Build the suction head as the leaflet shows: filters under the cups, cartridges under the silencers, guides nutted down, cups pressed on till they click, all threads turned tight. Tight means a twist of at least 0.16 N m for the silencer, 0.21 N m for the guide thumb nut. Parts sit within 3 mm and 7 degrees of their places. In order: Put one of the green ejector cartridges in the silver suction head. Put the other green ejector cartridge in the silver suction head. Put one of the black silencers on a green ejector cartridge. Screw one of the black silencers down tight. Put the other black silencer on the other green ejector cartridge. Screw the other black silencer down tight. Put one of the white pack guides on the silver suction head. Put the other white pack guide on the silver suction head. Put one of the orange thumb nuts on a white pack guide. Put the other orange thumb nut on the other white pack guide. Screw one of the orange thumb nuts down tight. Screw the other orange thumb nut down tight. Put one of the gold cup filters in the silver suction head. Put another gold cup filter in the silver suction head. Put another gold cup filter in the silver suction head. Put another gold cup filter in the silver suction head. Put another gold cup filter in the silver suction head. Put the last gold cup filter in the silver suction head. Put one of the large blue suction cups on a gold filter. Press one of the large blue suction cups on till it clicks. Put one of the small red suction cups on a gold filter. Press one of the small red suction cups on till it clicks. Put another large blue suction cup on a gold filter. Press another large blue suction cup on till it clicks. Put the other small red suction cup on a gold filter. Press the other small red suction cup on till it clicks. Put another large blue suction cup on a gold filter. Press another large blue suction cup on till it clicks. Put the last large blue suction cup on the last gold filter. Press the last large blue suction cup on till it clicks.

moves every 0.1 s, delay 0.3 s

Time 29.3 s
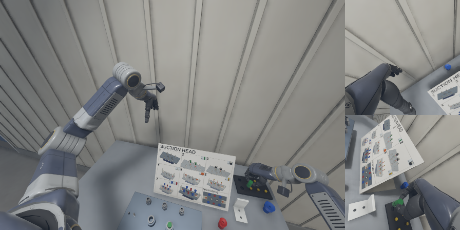C532 R598645324500600501439500580005t515532624i516559625m507545563r490542556l478541551e613612229 L474574371500600500476500403096t515512623i521394624m504394625r487393622l472396602e412569315

R489478472499494501500e502496488
R493486483500496501500e502497493
R497494493
hold
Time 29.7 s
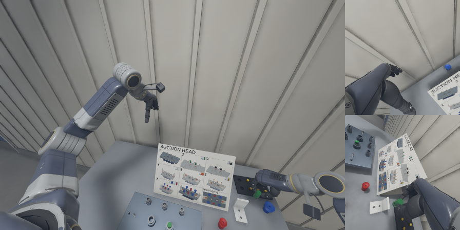C532 R592633308501600501430500572005t515532624i516559625m507545563r490543556l478541551e614611220 L474575371500600500476500403096t515512623i521394624m504394625r487393622l472396602e412569316

hold
hold
B498502500
B494509500
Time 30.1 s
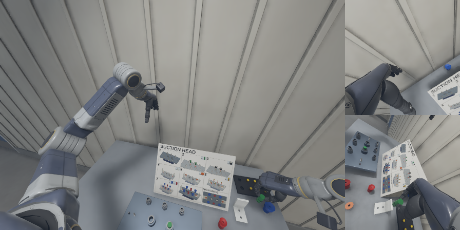C532 R591630305500600501429500570005t515532624i516559625m507545563r490543556l478541551e614610219 L474574371500600500476500403096t515512623i521394624m504394625r487393622l472396602e412569315

B487518500
B480527501
B473535501
R494497497500500499500 B469542501
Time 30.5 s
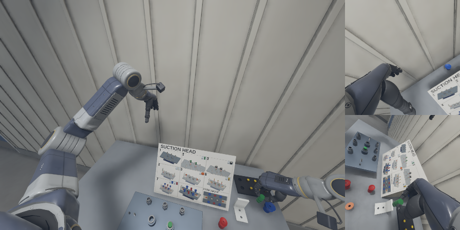C532 R590631305499600500429499570005t515532624i516559625m507545563r490543556l478541551e610610217 L474574371499600500476499403096t515512623i521394624m504394625r487393622l472396602e409569314

B465547501
B463550501
B462551501
B463550501
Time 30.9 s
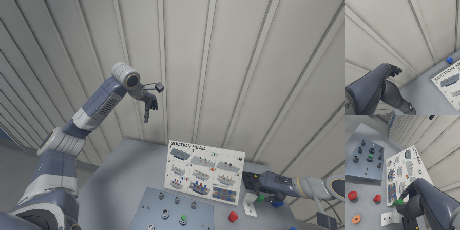C532 R590630305500600500428500570005t515532624i516559625m507545563r490543556l478541551e610610217 L474574371500600500476500403096t515512623i521394624m504394625r487393622l472396602e408569314

B465548501
B467544501
B471539501
B477532501
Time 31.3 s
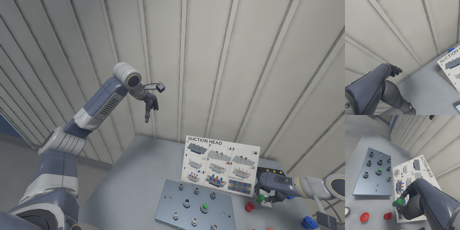C532 R591630305500600500429500570005t515532624i516559625m507545563r490543556l478541551e611610218 L474574371500600500476500403096t515512623i521394624m504394625r487393622l472396602e410569314

B483523501
B489514500
hold
hold
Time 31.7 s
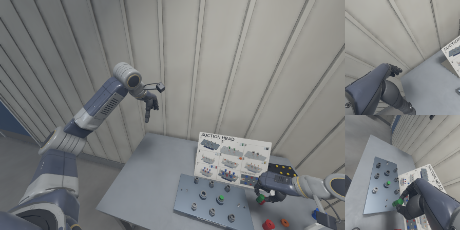C532 R591630305501600500429500570005t515532624i516559625m507545563r490543556l478541551e615610219 L475574372500600500476500403096t515512623i521394624m504394625r487393622l472396602e413569316

hold
hold
hold
hold
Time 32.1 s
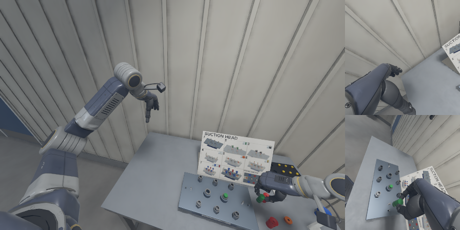C532 R591631305500600500429500570005t515532624i516559625m507545563r490543556l478541551e614610219 L475575372500600500476500403096t515512623i521394624m504394625r487393622l472396602e413569316

hold
hold
hold
Rt503519494i503483494l500501500
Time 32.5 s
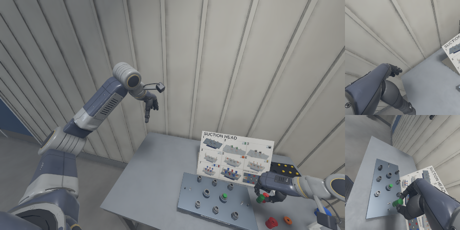C532 R591630305500600500429500570005t515532624i516559625m507545563r490543556l478541551e614610219 L474574371500600500476500403096t515512623i521394624m504394625r487393622l472396602e413569316

R498500500
R489502502
R479506507500501500500
R468511513500502500500
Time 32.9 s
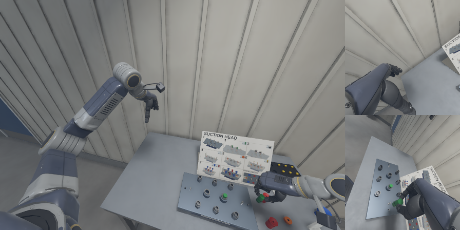C532 R591630305500600500429500570005t515533624i516559625m507545563r490543556l478542551e614610219 L474574371500600500476500403096t515512623i521394624m504394625r487393622l472396602e412569315

R460515517500503500500
R457516518500503500500e493508521
R456516518500503500500e493507523
R456515518501503500500t502517494i503481493e491508525
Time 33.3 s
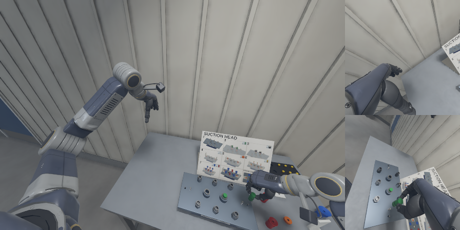C532 R580634310500600500430500571004t516533624i516560625m507545562r490543556l478542551e611614225 L474574371500600500476500403096t515512623i521394624m504394625r487393622l472396602e412569316

R456516518501503500500e489509527
R457518518501503500500e487508527
R461520516501502500500
R475520510501502500500
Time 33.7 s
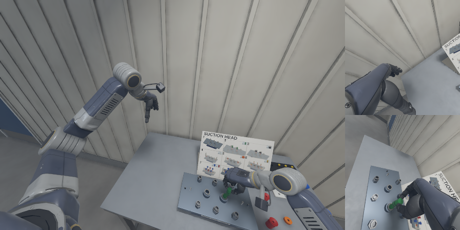C532 R563641317500600499433500574004t516533624i516560626m507545562r490543556l478542551e609616232 L474575371500600500476500403096t515512623i521394624m504394625r487393622l472396602e412569315

R487517504
R496510500
hold
hold
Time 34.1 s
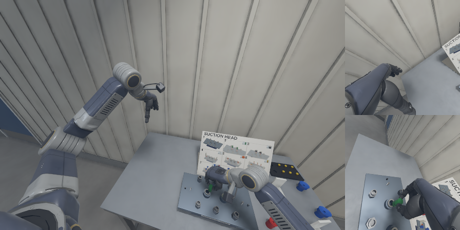C532 R547651324500600500436500577004t516533624i517560626m507545562r490543556l478542551e603621241 L474575371500600500476500403096t515512623i521394624m504394625r487393622l472396602e413569315

hold
hold
hold
hold
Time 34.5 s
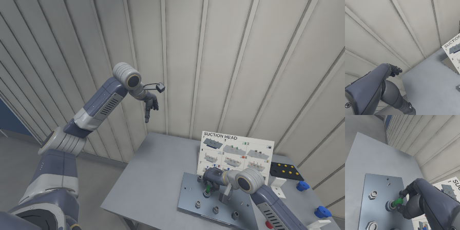C532 R546652324500600500436500577004t516533624i517560626m507545562r490543556l478542551e602621241 L474575371500600500476500403096t515512623i521394624m504394625r487393622l472396602e413569315

R501500499
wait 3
R500500499501500501500
R501501500503500502500
R501503500503500502500
R501504499
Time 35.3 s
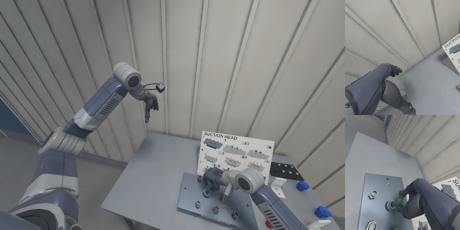C532 R546652324500600500436500577004t516533624i517560626m507545562r490543556l478542551e602622240 L474575371500600500476500403096t515512623i521394624m504394625r487393622l472396602e413569315

R501505499
R500505499
R500505498
R500505498
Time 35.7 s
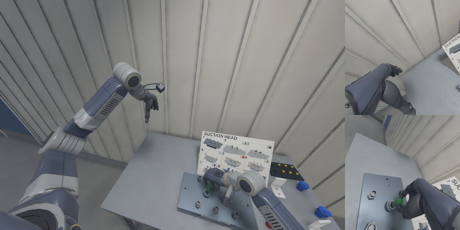C532 R547654325498600503436496577004t516533624i517560626m507545562r490543556l478542551e601623238 L474575371500600500476500403096t515512623i521394624m504394625r487393622l472396602e413569315

R500505499
R500504499
R500504499
R500505499
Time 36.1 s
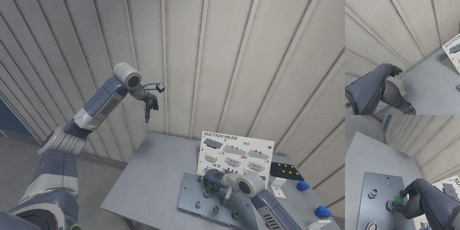C532 R547657325498600503436496577004t516533624i517560626m507545562r490543556l478542551e600624237 L474575371500600500476500403096t515512623i521394624m504394625r487393622l472396602e413569315

R500505499
R500505498
R500505498
R500505499
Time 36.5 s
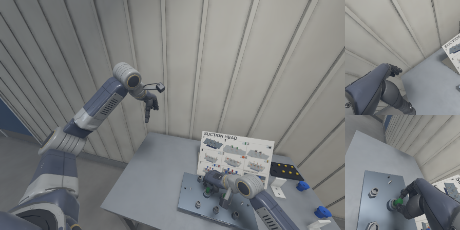C532 R547658325498600503436496577004t516533624i517560626m507545562r490543556l478542551e599625237 L474575371500600500476500403096t515512623i521394624m504394625r487393622l472396602e413569315

R500505499
R500505499
R500503499
hold
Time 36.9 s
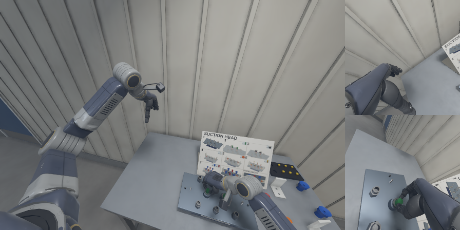C532 R547661325498600503436496577004t516533624i517560626m507545562r490543556l478542551e598625235 L474575371500600500476500403096t515512623i521394624m504394625r487393622l472396602e413569315

hold
Rt501512496i501486495
Rt500503499i500496499
Rt500499500i500501500
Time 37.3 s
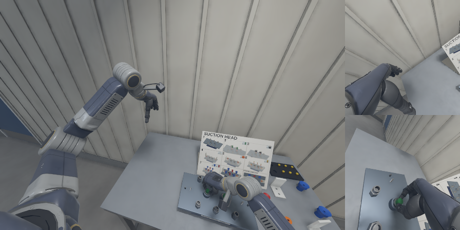C532 R547662325498600503436496577004t516533624i517560626m507545562r490543556l478542551e598626235 L474575371500600500476500403096t515512623i521394624m504394625r487393622l472396602e413569315

R500499499t500498500i500502500
R500488499500501500500t500497500i500503500
R500474499t500496500i500505500m500500501r500500501e509492509
R501459499500503500500t500488501i500513500m500499505r500498503l500500503e513487514
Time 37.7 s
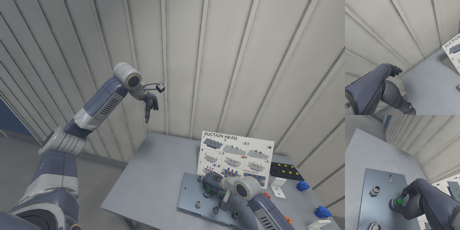C532 R547662325498600503436496577007t516531624i517562626m507545562r490543556l478542551e598626235 L474575371500600500476500403096t515512623i521394624m504394625r487393622l472396602e413569315

R501449498500505500500t499483501i499517500m500498507r500498506l501498505e514485519
R503446496500506500500m499498507r500499504l501497506e515482520
R510449494499506500500m499500506r500500502l501498504
R524461487499505500500m500501504r500500502
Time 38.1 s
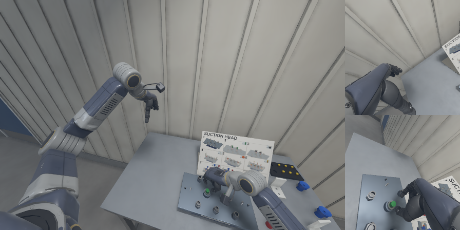C532 R547646325498600504440496580024t516520625i516575626m507544567r490541559l478541554e603621241 L474574371500600500476500403096t515512623i521394624m504394625r487393622l472396602e413569315

R538475479500505500500i499501500m500501503l500500502
R546488475500506500500r500500502
R549496474499506500500r500500502e503502460
R549500473499506500500r500500502e500502460
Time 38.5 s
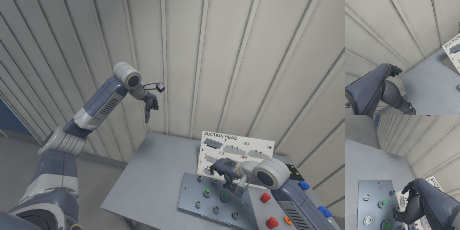C532 R557628319498600503447496585035t515512625i515581626m506544573r490541563l479539558e609615239 L474574371500600500476500403096t515512623i521394624m504394625r487393622l472396602e413569315

R549500474499506500500r500500502e497502462
R548500475499505500500e496501467
R548500475499505500500e495499470
R548500474499506500500e495498473
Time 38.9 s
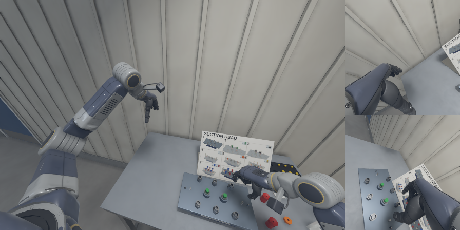C532 R579627309498600503455497589036t515512625i515581626m506544574r490541565l478539559e608617221 L474574371500600500476500403096t515512623i521394624m504394625r487393622l472396602e412569316

R549500474499506500500e496497477
R549500474499506499500e498496480
R548499474499506499500e500494483
R548499474499505500500e501493485
